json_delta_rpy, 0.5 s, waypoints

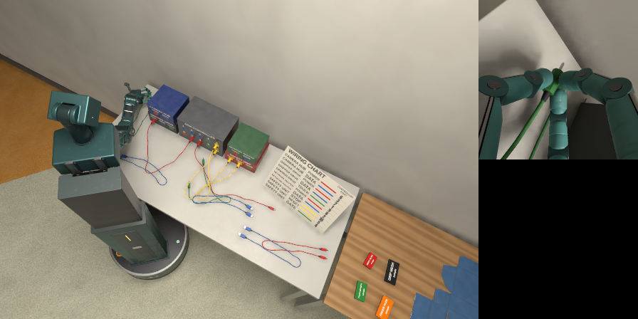R 726 -164 848, 57 -60 -56, -43 -80 41, 10, tips 0 -15 152, 9 5 150, -13 8 152. Base. Camera -630 -333 2449, 44 -17 -88, -21 -97 8

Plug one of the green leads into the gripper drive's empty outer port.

{"arm": {"position": {"x": -5.5, "y": -0.6, "z": 100.5}, "rotation": {"roll": -13.1, "pitch": -12.8, "yaw": -0.3}, "grip": 0.00, "thumb": {"thumb_x": 0.0, "thumb_y": 3.5, "thumb_z": -1.3}, "index": {"index_x": -0.8, "index_y": -0.9, "index_z": -0.9}, "middle": {"middle_x": 4.9, "middle_y": -3.0, "middle_z": -1.9}}, "base": {"forward": 0.1, "left": 0.0, "turn_left": 0.0}}
